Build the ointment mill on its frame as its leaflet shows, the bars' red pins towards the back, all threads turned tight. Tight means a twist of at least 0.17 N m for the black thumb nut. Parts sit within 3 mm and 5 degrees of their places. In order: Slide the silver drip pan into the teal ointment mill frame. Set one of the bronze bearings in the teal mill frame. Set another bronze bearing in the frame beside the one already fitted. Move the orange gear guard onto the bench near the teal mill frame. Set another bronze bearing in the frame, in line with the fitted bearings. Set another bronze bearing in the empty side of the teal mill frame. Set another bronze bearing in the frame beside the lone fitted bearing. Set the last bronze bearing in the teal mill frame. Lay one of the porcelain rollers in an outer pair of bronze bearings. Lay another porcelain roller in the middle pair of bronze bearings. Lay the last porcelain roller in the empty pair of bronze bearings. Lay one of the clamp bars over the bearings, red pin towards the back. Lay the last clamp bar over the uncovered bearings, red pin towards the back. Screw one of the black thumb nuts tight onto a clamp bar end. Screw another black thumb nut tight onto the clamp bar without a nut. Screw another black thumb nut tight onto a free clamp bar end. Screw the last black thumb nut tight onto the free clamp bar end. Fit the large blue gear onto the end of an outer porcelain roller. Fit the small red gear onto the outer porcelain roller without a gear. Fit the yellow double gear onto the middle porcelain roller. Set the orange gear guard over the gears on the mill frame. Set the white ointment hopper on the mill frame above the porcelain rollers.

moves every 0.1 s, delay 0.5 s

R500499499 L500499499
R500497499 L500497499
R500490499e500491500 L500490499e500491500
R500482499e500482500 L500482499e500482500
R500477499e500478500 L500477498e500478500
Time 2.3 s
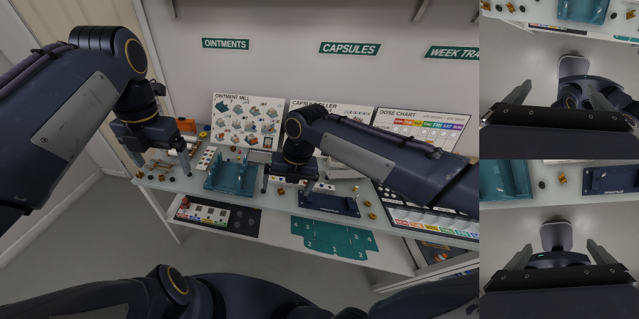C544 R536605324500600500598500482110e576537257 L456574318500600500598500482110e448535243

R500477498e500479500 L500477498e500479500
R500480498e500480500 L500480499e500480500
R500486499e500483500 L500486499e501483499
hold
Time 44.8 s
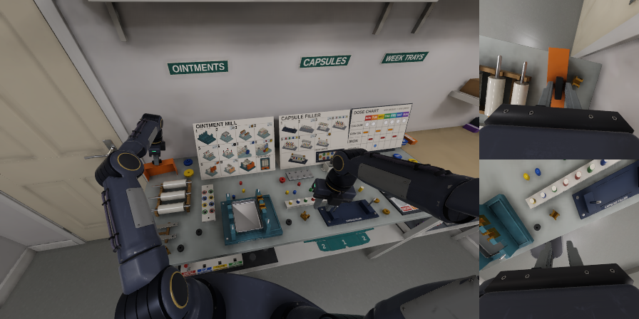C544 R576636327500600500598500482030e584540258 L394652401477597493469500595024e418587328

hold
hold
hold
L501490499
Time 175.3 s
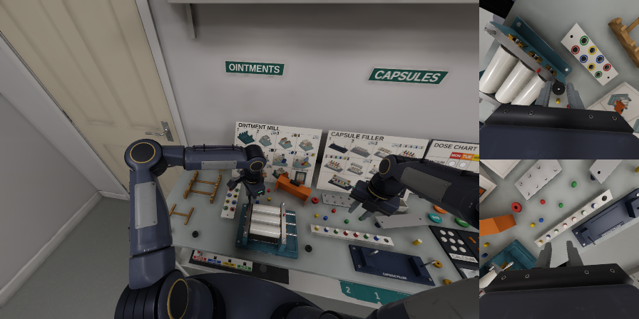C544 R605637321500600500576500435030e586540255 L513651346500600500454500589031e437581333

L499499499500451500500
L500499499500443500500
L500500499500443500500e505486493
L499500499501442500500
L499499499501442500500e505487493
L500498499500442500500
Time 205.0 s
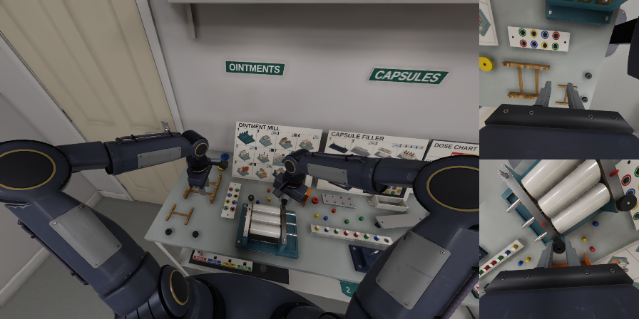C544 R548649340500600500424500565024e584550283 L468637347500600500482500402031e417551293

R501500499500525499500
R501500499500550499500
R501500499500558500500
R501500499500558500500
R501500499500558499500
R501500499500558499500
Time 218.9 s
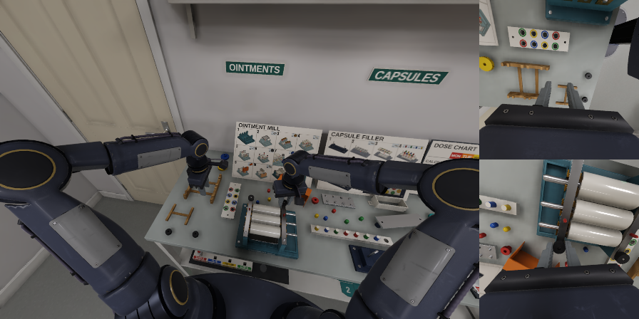C544 R548651340500600500401500489023e589554286 L468637347500600500482500402031e417551293

R501500499500556500500
R501500499500557500500
R501500499500558500500
R501500499500556500500
R501500499500555499500
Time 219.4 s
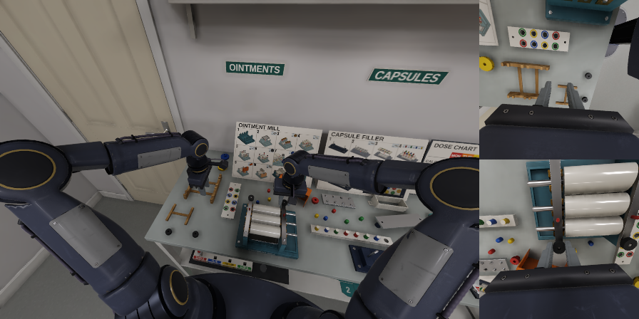C544 R548651340500600500403500524023e587552285 L468637347500600500482500402031e417551293

R501500499500557499500
R501500499500558500500
R501500499500556500500
R501500499500557500500
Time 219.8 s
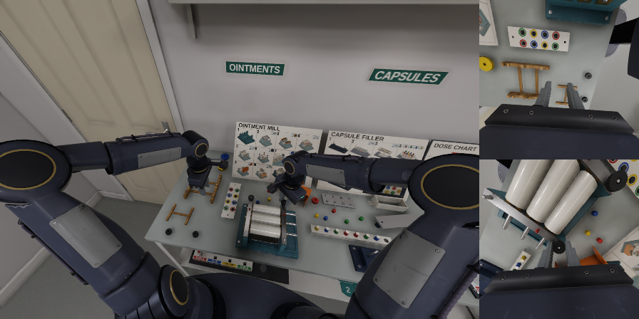C544 R548651340500600500465500594023e580549284 L468637347500600500482500402031e417551293

R501500499500557500500
R501500499500557500500
R501500499500556500500
R501500499500556500500
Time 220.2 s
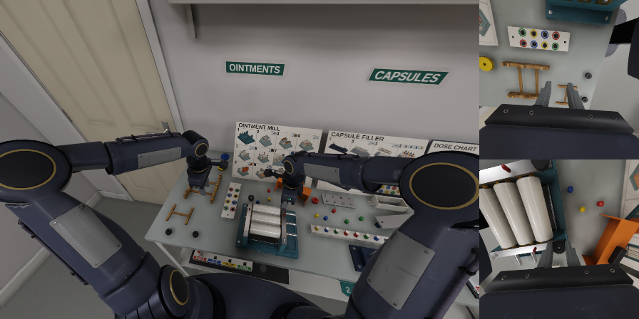C544 R548651340500600500547500588023e574546282 L468637347500600500482500402031e417551293

R501500499500556500500
R501500499500557500500
R501500499500556500500
R501500499500555500500
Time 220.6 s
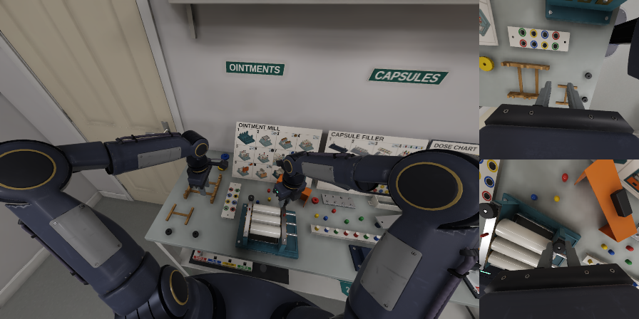C544 R548651340500600500598500521023e568544281 L468637347500600500482500402031e417551293

R501500499500556500500
R501500499500557499500e475500499
R501500499500557499500
R501500499500556500500
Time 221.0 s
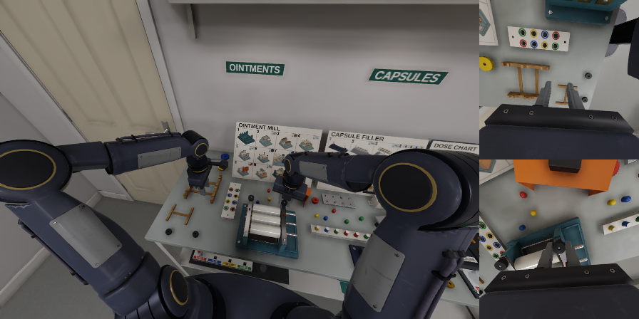C544 R548651340500600500580500439023e561543280 L468637347500600500482500402031e417551293

R501500499500557500500
R501500499500557500500
R501500499500557500500
R501500499500552500510
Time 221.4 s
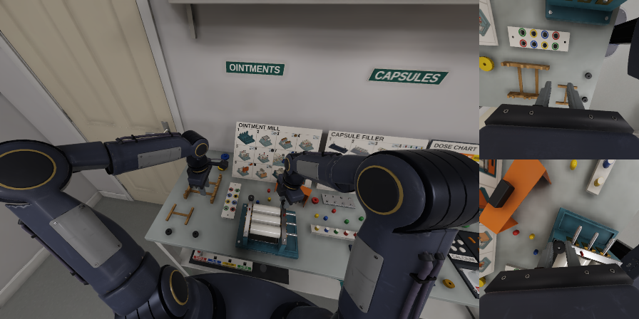C544 R548651340500600500517500401023e554542280 L468637347500600500482500402031e417551293

R501500499500532500508
R501500499500511500500
hold
hold
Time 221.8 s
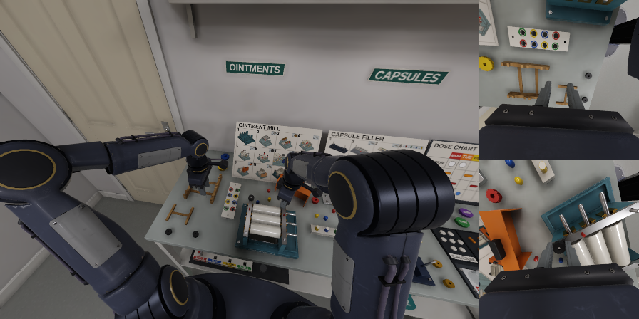C544 R548651340500600500436500423023e544543279 L468637347500600500482500402031e417551293

hold
hold
hold
R500499499500476500500
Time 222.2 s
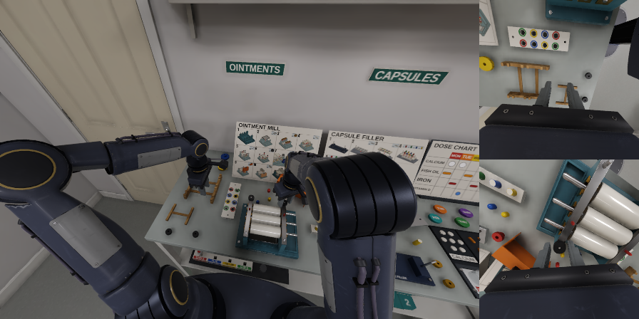C544 R548651340500600500407500463033e537544279 L468637347500600500482500402031e417551293

R500499499500452500500
R501500499500445500500
R501500499500443500500
R501499499500444500500
R501499499500444500500
